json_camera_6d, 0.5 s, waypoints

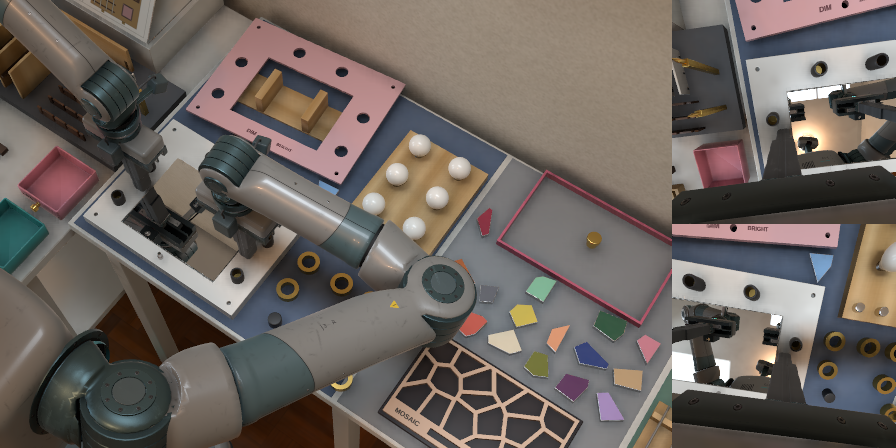R -145 40 1579, 1 47 88, 83 49 -27, 0. L -331 -73 1642, 1 47 88, 83 49 -27, 0. Base. Camera 2226, -2 -47 -88
{"right": {"position": [-0.145, 0.040, 1.579], "rotation": [0.559, -0.736, 0.382, 0.829, 0.488, -0.273], "gripper": 0.000}, "left": {"position": [-0.331, -0.073, 1.642], "rotation": [0.558, -0.736, 0.384, 0.830, 0.486, -0.274], "gripper": 0.000}, "base": [0.000, 0.000, 0.000]}

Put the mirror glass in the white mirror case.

{"right": {"position": [-0.163, 0.027, 1.581], "rotation": [0.572, -0.729, 0.377, 0.820, 0.499, -0.279], "gripper": 0.000}, "left": {"position": [-0.312, -0.065, 1.632], "rotation": [0.558, -0.736, 0.384, 0.830, 0.486, -0.274], "gripper": 0.000}, "base": [0.000, 0.000, 0.000]}
